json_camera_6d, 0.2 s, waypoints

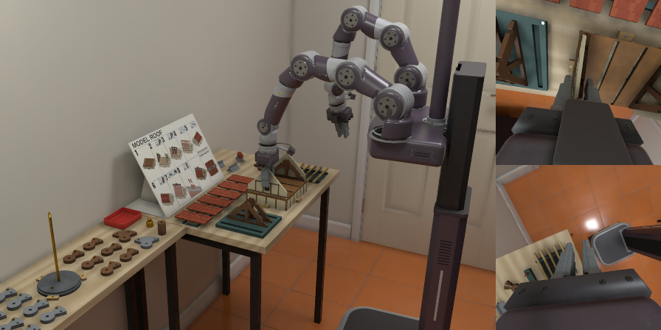R 396 -130 2363, 25 80 55, 77 17 -61, 18. L 74 63 2127, 1 93 37, 46 -33 83, 28. Base. Camera 948, 0 -93 -37
{"right": {"position": [0.396, -0.130, 2.363], "rotation": [0.582, -0.576, 0.574, 0.773, 0.174, -0.610], "gripper": 0.018}, "left": {"position": [0.074, 0.063, 2.127], "rotation": [-0.890, -0.164, 0.425, 0.455, -0.333, 0.826], "gripper": 0.028}, "base": [0.000, 0.000, 0.000]}

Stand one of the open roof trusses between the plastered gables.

{"right": {"position": [0.396, -0.130, 2.363], "rotation": [0.583, -0.576, 0.574, 0.773, 0.174, -0.610], "gripper": 0.018}, "left": {"position": [0.074, 0.060, 2.126], "rotation": [-0.890, -0.164, 0.425, 0.456, -0.332, 0.826], "gripper": 0.028}, "base": [0.000, 0.000, 0.000]}
